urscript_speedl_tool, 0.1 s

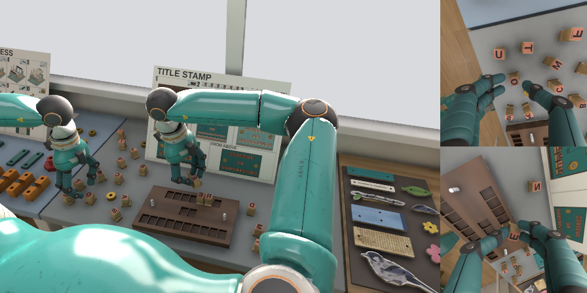R -66 553 564, 21 97 9, 56 -19 81, 13, tips 0 -15 145, 12 15 146, -12 15 147. L -357 589 559, 0 100 0, 48 0 88, 28, tips 0 23 145, 12 -22 146, -12 -22 147. Base. Camera 1451, 1 63 78, 100 -1 0

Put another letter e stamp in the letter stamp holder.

speedl(in_tool([0.015, -0.046, 0.004, -0.11, -0.07, -1.32]), a=5) # right
rq_move(239) # right
set_thumb([0.000, 0.000, 0.000]) # right
set_index([0.000, 0.000, 0.000]) # right
set_middle([0.000, 0.000, 0.000]) # right
speedl(in_tool([0.000, 0.000, 0.000, 0.00, 0.00, 0.00]), a=5) # left
rq_move(198) # left
set_thumb([0.000, 0.000, 0.000]) # left
set_index([0.000, 0.000, 0.000]) # left
set_middle([0.000, 0.000, 0.000]) # left
set_base([0.000, 0.000, 0.00])
